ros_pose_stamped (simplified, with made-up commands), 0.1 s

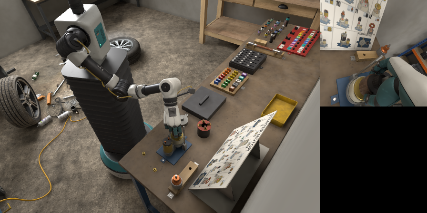R 548 -336 136, 0 0 -100, 32 -95 0, 41, tips 16 17 124, 25 73 125, 7 73 125, -10 40 60, -21 39 54. Base. Camera 705 -924 970, -24 64 -73, 96 26 -10
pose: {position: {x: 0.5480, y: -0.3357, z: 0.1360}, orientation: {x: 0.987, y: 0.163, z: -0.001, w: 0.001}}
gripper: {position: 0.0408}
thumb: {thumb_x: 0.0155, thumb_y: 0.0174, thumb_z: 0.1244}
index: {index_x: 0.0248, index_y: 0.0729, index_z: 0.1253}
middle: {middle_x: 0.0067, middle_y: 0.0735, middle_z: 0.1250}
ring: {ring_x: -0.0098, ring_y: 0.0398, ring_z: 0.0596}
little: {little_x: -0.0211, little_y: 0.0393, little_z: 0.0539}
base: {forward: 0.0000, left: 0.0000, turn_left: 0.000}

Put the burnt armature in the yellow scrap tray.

pose: {position: {x: 0.5485, y: -0.3359, z: 0.1401}, orientation: {x: 0.987, y: 0.163, z: 0.000, w: 0.001}}
gripper: {position: 0.0260}
thumb: {thumb_x: 0.0184, thumb_y: 0.0556, thumb_z: 0.1114}
index: {index_x: 0.0219, index_y: 0.0516, index_z: 0.1193}
middle: {middle_x: 0.0057, middle_y: 0.0527, middle_z: 0.1178}
ring: {ring_x: -0.0098, ring_y: 0.0408, ring_z: 0.0573}
little: {little_x: -0.0207, little_y: 0.0402, little_z: 0.0524}
base: {forward: 0.0000, left: 0.0001, turn_left: 0.000}
